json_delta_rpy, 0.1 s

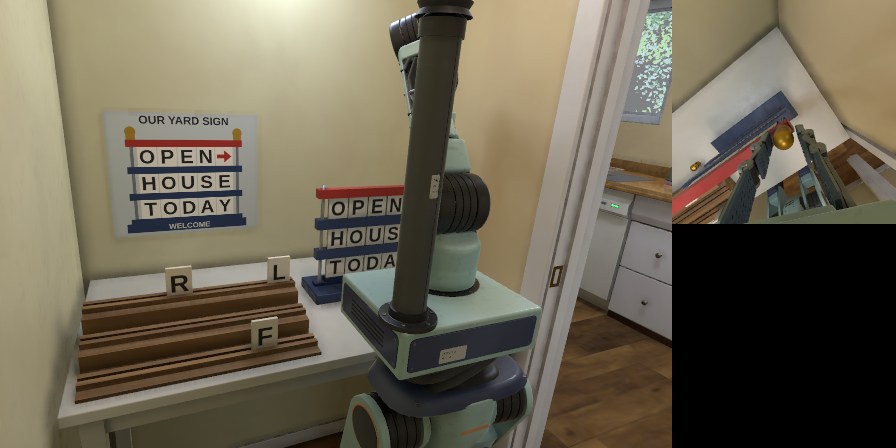R 486 -281 346, 0 0 -100, -35 -94 0, 42. Base. Camera -571 482 572, 87 -39 -30, -39 -92 6

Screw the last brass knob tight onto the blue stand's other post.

{"arm": {"position": {"x": 0.0, "y": 0.0, "z": 6.0}}}
